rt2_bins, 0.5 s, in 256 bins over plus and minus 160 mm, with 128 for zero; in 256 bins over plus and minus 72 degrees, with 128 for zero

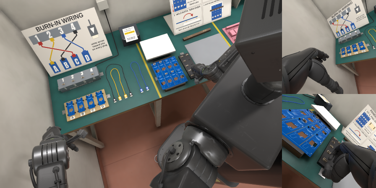R 273 -274 833, 3 -1 -100, 87 -49 3, 5, tips 15 27 90, 15 52 92, 5 37 62, -8 34 56, -18 33 50. L 413 385 1157, 0 0 -100, -100 0 0, 81, tips 13 10 103, 18 -89 104, 3 -90 105, -11 -90 102, -24 -88 86. Base. Camera 113 267 1738, 33 -26 -91, -76 -65 -9

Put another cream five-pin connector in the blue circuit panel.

0 138 124 114 127 128 128 241 128 128 128 128 128 128 128 128 128 128 128 128 128 128 128 128 128 128 128 128 128 0 128 128 128 128 128 128 128 128 128 128 128 128 128 128 128 128 128 128
